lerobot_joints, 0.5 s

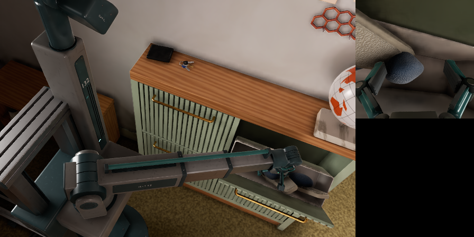R joints -35 83 154 154 7 -83 -74, 653 462 779, -8 10 -99, -95 -32 5, 96. Torso joints 613. Base. Camera 441 -276 2031, -19 55 -81, 92 40 5
{"j1.pos": -35.3, "j2.pos": 82.6, "j3.pos": 153.9, "j4.pos": 153.8, "j5.pos": 7.3, "j6.pos": -83.2, "j7.pos": -74.1, "grip.pos": 100, "t1.pos": 613.2, "forward.pos": 0.0, "left.pos": 0.0, "turn_left.pos": 0.0}

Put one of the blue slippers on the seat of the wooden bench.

{"j1.pos": -32.5, "j2.pos": 83.7, "j3.pos": 186.3, "j4.pos": 186.4, "j5.pos": 11.0, "j6.pos": -88.9, "j7.pos": -76.1, "grip.pos": 100, "t1.pos": 613.3, "forward.pos": -0.1, "left.pos": 0.0, "turn_left.pos": 0.0}
